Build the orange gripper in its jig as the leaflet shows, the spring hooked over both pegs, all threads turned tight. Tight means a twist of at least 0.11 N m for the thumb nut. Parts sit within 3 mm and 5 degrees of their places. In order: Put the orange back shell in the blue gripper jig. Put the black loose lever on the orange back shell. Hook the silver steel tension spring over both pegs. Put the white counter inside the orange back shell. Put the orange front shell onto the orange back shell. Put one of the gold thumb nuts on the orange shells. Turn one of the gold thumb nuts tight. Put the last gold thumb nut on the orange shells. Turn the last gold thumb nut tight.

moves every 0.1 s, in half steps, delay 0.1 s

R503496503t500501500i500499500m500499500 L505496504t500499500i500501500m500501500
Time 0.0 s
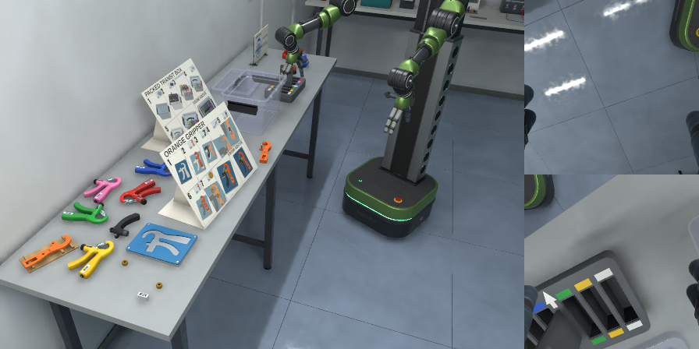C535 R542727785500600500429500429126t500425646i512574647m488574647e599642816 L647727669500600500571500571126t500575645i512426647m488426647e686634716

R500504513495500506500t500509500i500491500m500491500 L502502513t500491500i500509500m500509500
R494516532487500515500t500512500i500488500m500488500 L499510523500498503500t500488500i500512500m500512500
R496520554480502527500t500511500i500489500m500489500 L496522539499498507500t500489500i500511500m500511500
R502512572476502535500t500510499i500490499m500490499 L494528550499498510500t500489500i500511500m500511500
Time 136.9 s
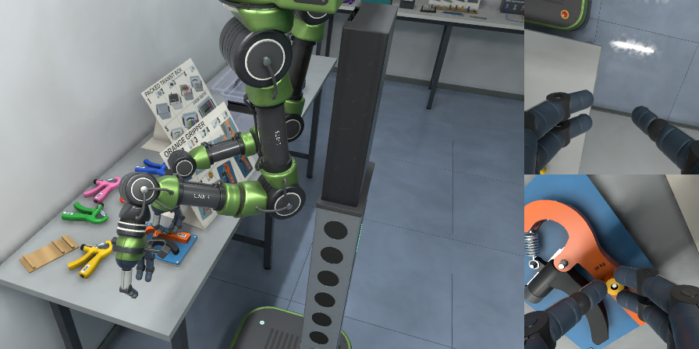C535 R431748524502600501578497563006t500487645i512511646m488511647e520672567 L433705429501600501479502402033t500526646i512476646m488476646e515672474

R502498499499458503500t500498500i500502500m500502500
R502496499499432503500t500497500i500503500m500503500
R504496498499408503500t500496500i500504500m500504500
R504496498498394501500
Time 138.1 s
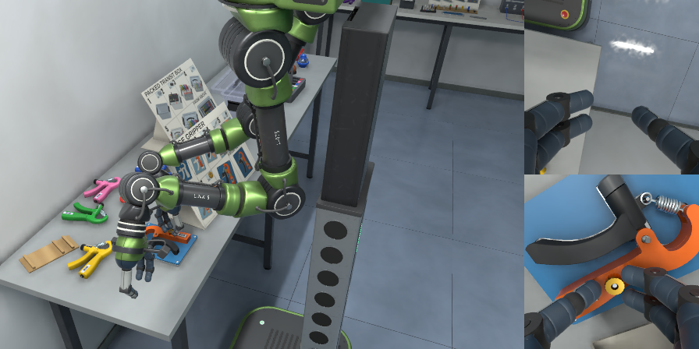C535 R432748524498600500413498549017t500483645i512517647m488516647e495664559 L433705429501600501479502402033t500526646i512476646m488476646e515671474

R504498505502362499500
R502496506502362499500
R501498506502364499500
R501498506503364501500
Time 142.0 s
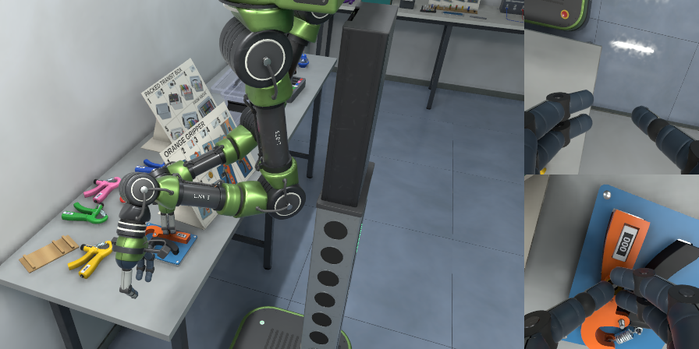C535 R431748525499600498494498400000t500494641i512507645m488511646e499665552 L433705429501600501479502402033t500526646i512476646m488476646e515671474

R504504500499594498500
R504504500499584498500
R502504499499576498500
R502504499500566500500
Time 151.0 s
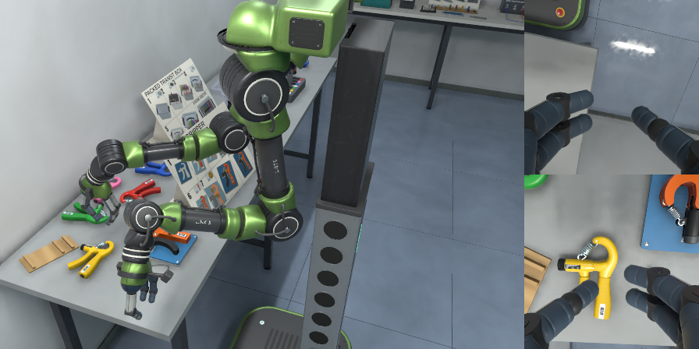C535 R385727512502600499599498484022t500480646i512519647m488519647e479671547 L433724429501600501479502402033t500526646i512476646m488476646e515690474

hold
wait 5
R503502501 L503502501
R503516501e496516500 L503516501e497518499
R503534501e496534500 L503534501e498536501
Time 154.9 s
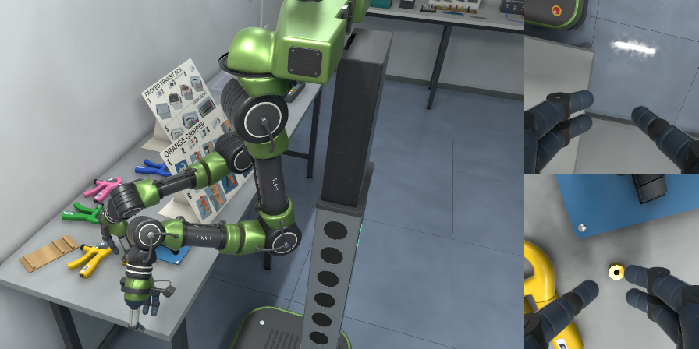C535 R399750497502600499588497452022t500480646i512519647m488519647e484683538 L433737429501600501479502402033t500526646i512476646m488476646e515703474

hold
R504506500
R504514500
R504526500
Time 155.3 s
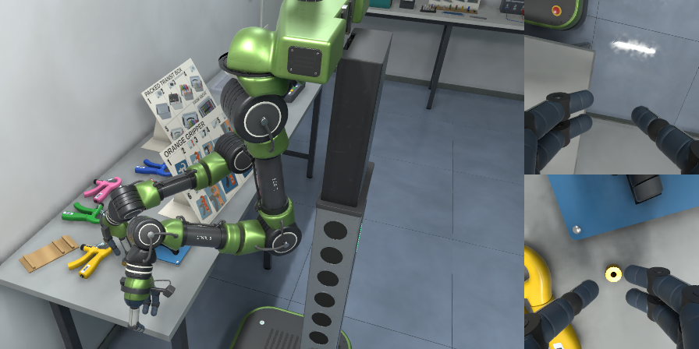C535 R399751497503600499587497452022t500480646i512519647m488519647e484683538 L433737429501600501479502402033t500526646i512476646m488476646e515703474

R503532501
R503528501
R503520503
hold
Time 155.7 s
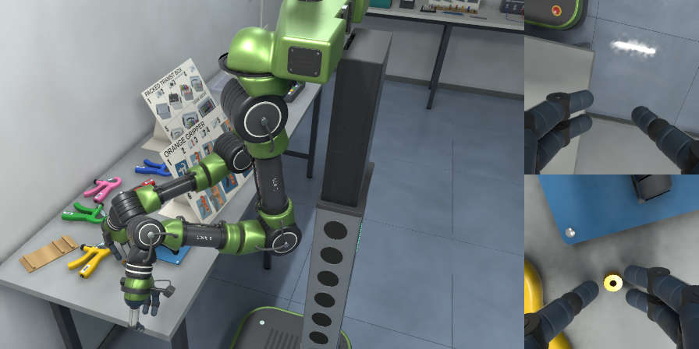C535 R399756497503600499587497452022t500480646i512519647m488519647e483682538 L433737429501600501479502402033t500526646i512476646m488476646e515703474

R503504501
hold
hold
hold
Rt500505500i500495500m500494500
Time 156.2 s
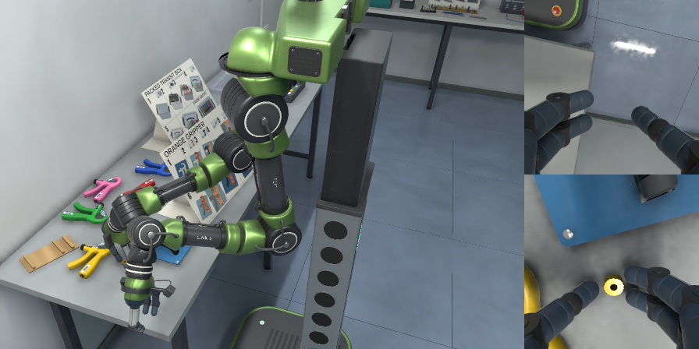C535 R399757497502600499587497452022t500480646i512519647m488519647e483682538 L433737429501600501479502402033t500526646i512476646m488476646e515703474

hold
Rt500505500i500495500
Rt500505500i500495500m500494500
R505500502t500505500i500495500m500494500
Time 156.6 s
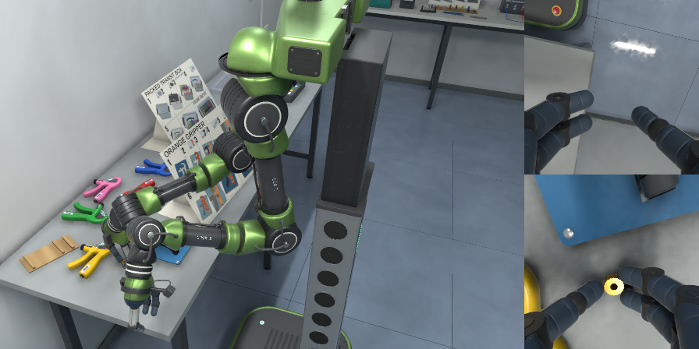C535 R399757497502600499587497452012t500485646i512514647m488513647e483682538 L433737429501600501479502402033t500526646i512476646m488476646e515703474

Rt500503500i500497500m500494500
Rt500502499i500498499m500498499
Rt500506497i500496498m500497498
Rt500509496i500494497m500495497
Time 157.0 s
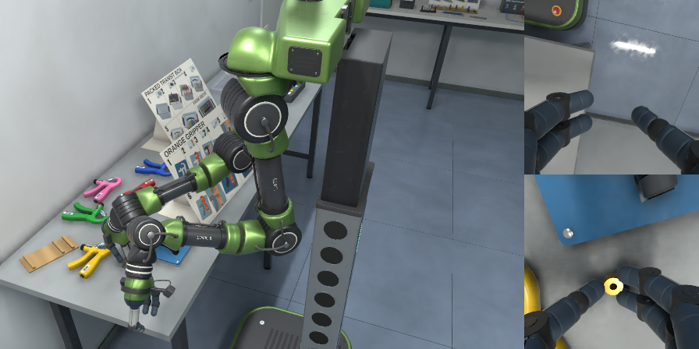C535 R399757497502600499588497452009t500486646i512513647m488511647e483682538 L433737429501600501479502402033t500526646i512476646m488476646e515703474

Rt500510496i500493497m500493497
R503490501
R503474501t500508497
R508452509498492501500
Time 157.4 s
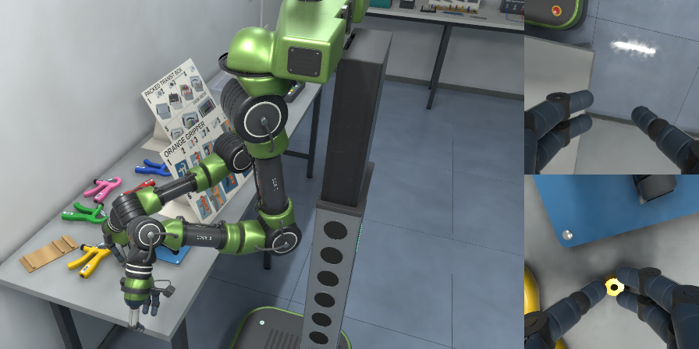C535 R400755497503600499587497452008t500487645i512513646m488511647e483683538 L433737429501600501479502402033t500526646i512476646m488476646e515703474

R518432523498480501500
R528426534500472500500
R528434536500470500500
R523454527500478500500
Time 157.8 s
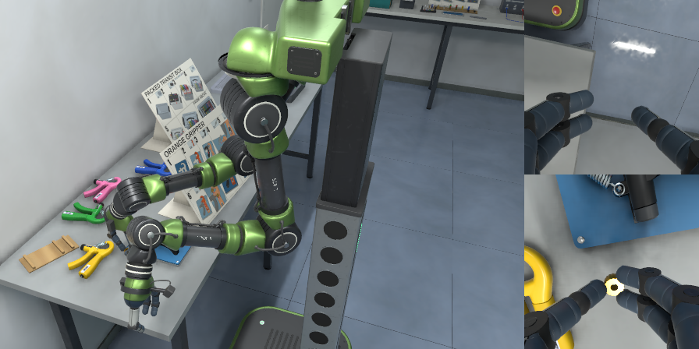C535 R403744502502600499593497464008t500487645i512513646m488511647e490689544 L433737429501600501479502402033t500526646i512476646m488476646e515703474

R513476514500488500500
hold
R503498501
hold
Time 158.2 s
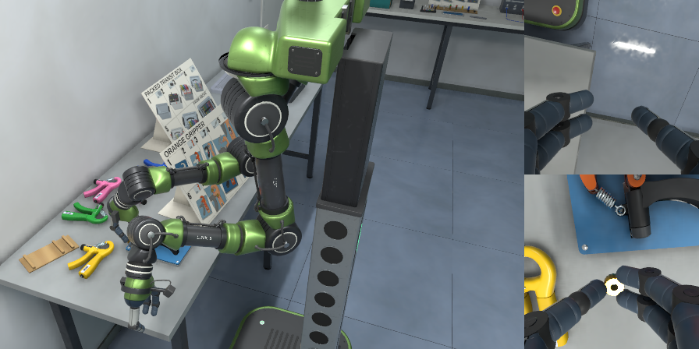C535 R404741503503600499595497469008t500487645i512513646m488511647e492691546 L433737429501600502479502402033t500526646i512476646m488476646e515703474

hold
R503496503 L503494503
R503484501e499484498 L503482503e500486500
R503466501e499466498 L503466501e500468500
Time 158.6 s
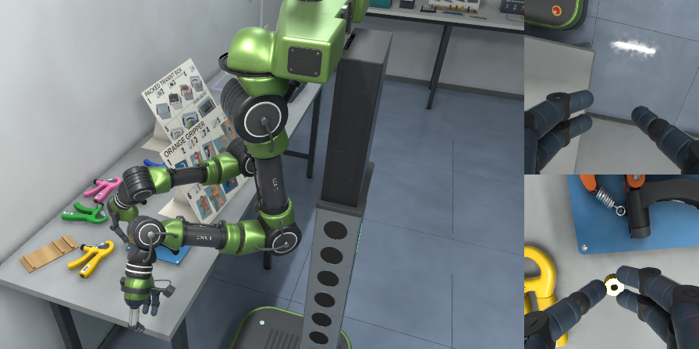C535 R404741503503600499595497469008t500487645i512513646m488511647e492691546 L433736429501600501479502402033t500526646i512476646m488476646e515702474

R502448499e497450499 L502450499e498452501
R503436501e497446499 L503438501e496448500
R503436501e497446499 L503436501e496448500
R503440501e497448499 L503438501e497448499
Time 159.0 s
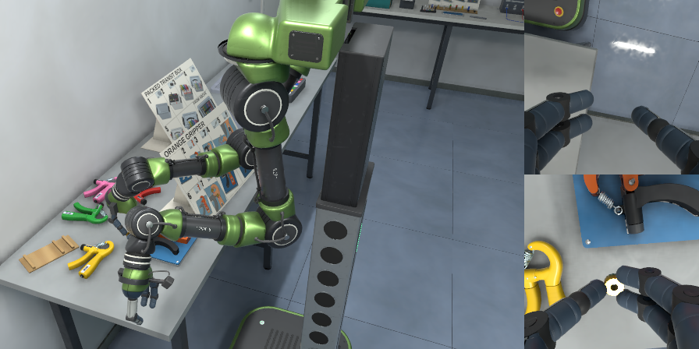C535 R404730503502600499595497469008t500487645i512513646m488511647e492682546 L433726429500600501479502402033t500526646i512476646m488476646e514694474

R503446501e499448498 L503444501e497448499
R503448501e500448500 L503448501e500448500
R503448501e500448500 L503448501e500448500
R503450501e500448500 L503452501e500448500
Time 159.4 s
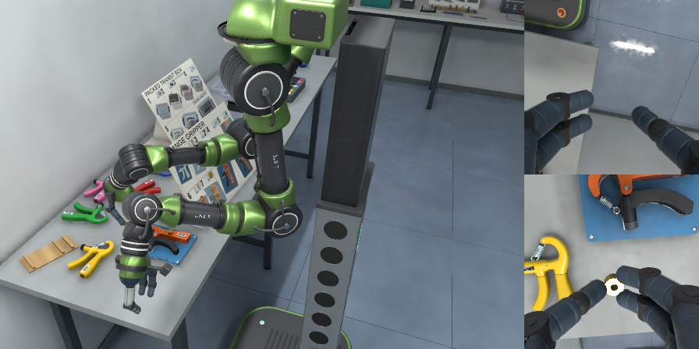C535 R404721503503600499595497469008t500487645i512513646m488511647e492673546 L433716429501600501479502402033t500526646i512476646m488476646e514684474

R503460501e500448500 L503460503e503448501
R503476503e500464500 Le503464501
hold
hold
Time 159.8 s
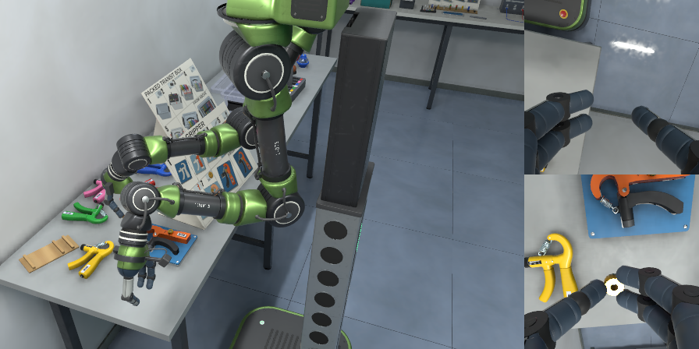C535 R404716503503600499595497469008t500487645i512513646m488511647e492666546 L433712429501600502479502402033t500526646i512476646m488476646e515677474

hold
L502496499
hold
R503498501500498500500
R511510511500490500500
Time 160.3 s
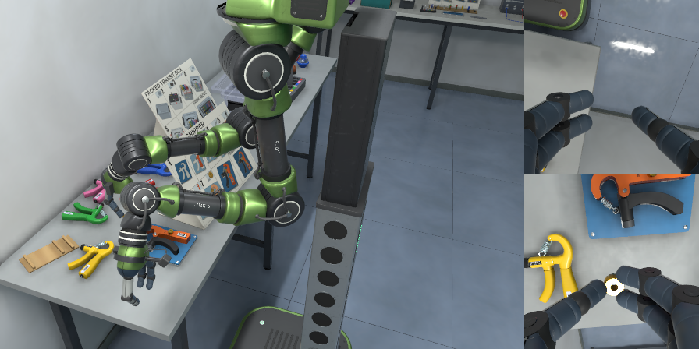C535 R404716503503600499595497469008t500487645i512513646m488511647e492666546 L433712429501600501479502402033t500526646i512476646m488476646e515678474

R518526523500480500500
R534554544500462500500
R547574558500446500500
R557590572500438500500
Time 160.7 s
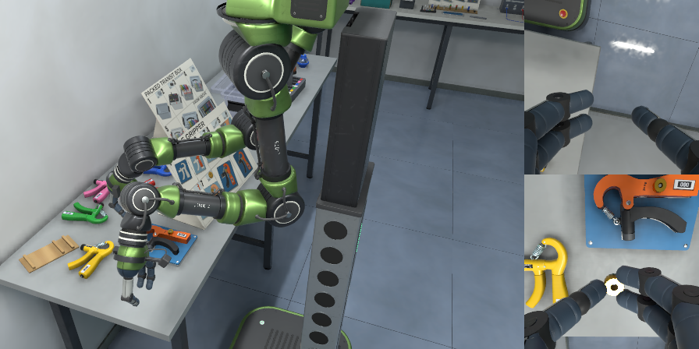C535 R409724509503600500599497489008t500487645i512513646m488511647e499671552 L433712428501600502479502402033t500526646i512476646m488476646e515678474

R558592571499436503500
R550578561499446503500
R539558544499460503500
R522532526499478503500
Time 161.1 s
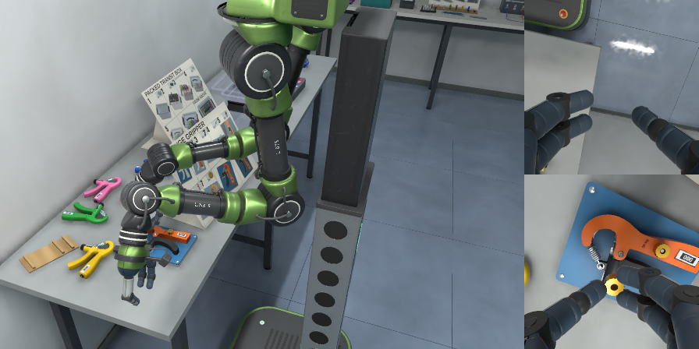C535 R418739520502600501597497522008t500487645i512513646m488511647e511676562 L433712429501600501479502402033t500526646i512476646m488476646e515678474

hold
R504502505
hold
R503498501500500500500
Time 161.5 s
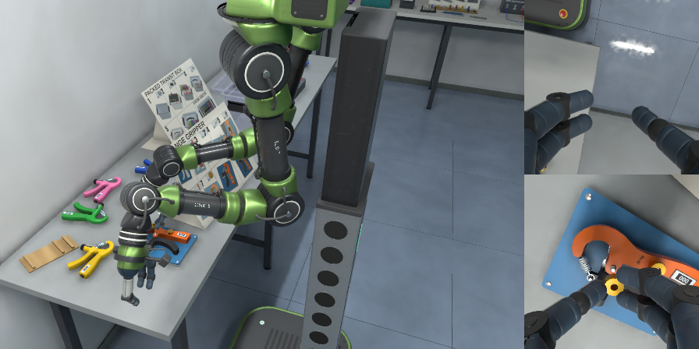C535 R419741522502600500596498527008t500487645i512513646m488511647e513677563 L433712429501600501479502402033t500526646i512476646m488476646e515678474

R503500501
R503506501
R503516501501500497500
R501522502
R501524502
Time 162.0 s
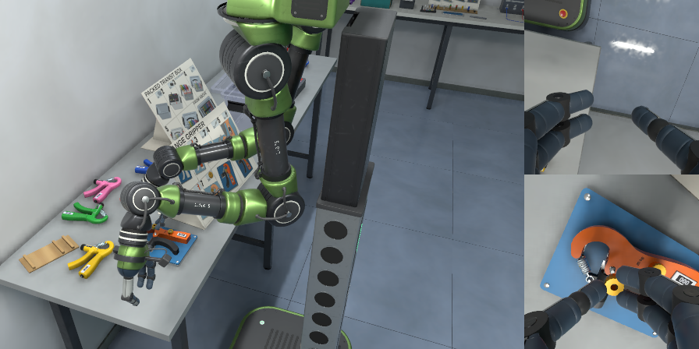C535 R419742522503600501596497527008t500487645i512513646m488511647e512676562 L433712429501600501479502402033t500526646i512476646m488476646e515678474

R501520502
R503516501
R503510501
R503508501
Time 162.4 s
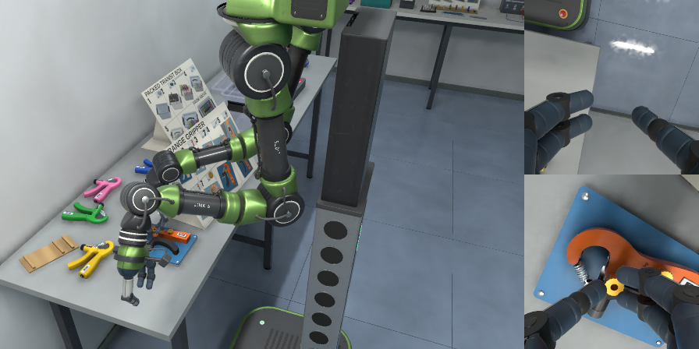C535 R418746522503600501596497527008t500487645i512513646m488511647e511676562 L433712429501600501479502402033t500526646i512476646m488476646e515678474

R503506501
R503504501
R503504501
hold
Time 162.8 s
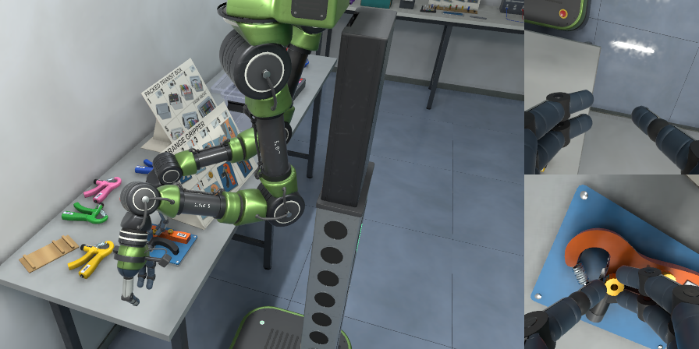C535 R419747522503600501596497527008t500487645i512513646m488511647e511676562 L433712429501600501479502402033t500526646i512476646m488476646e515678474

R503502501499514503500
R501500502499530503500
R501498502501554502500
R502498504500572500500
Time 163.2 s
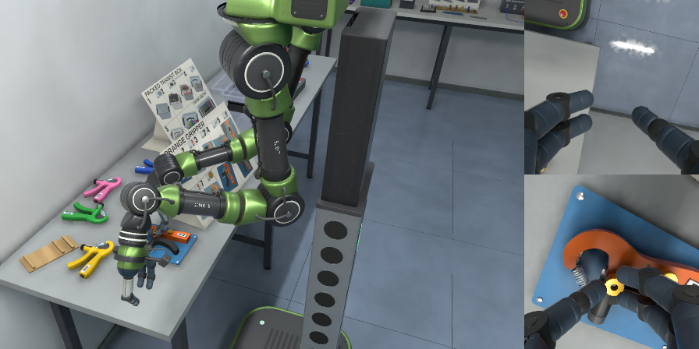C535 R419748522502600500599498516008t500487645i512512646m488511647e511676562 L433712429501600501479502402033t500526646i512476646m488476646e515678474

R502498504500590500500
R500498504501600502500
R502498504503610501500
R503498503503620501500
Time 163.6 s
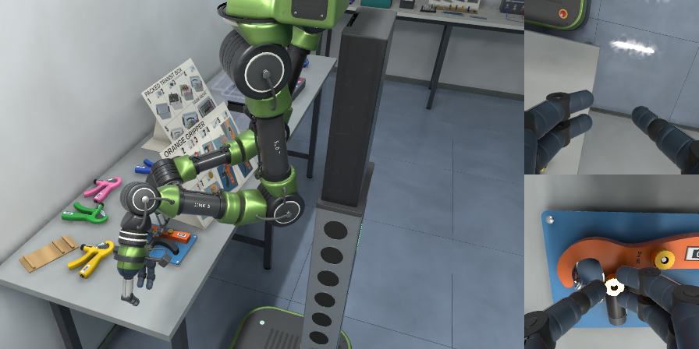C535 R419748522502600499593497463007t500487645i512512646m488511647e506674557 L433712428501600501479502402033t500526646i512476646m488476646e515678474

R504498505500628500500m500492497
R504498505500632500500
R504498505500634500500
R505498502502634499500
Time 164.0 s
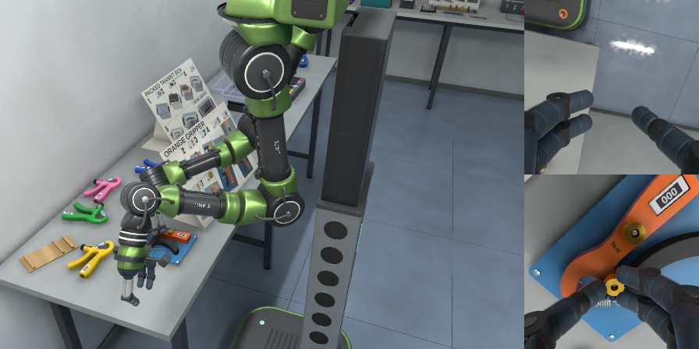C535 R419748523501600497540497409007t500487645i512512646m488511647e496669550 L433712429501600501479502402033t500526646i512476646m488476646e515678474

R505498502502634499500
R507498501502634499500
R507498501499632498500
R506498499499632498500
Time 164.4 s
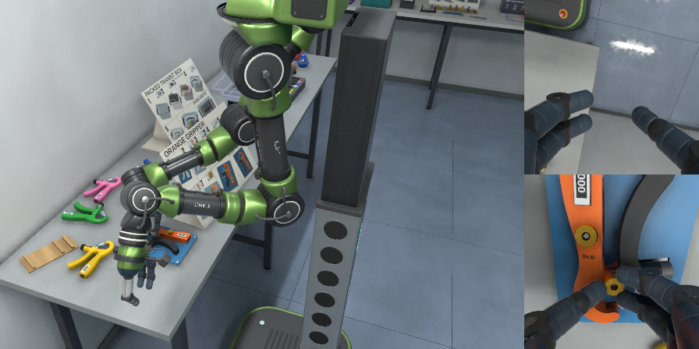C535 R419748523498600498461498408007t500487645i512512646m488510647e484661546 L433712429501600501479502402033t500526646i512476646m488476646e515678474

R504498500499630498500
R504498500500630500500
R504498500500630500500
R504498498500630500500
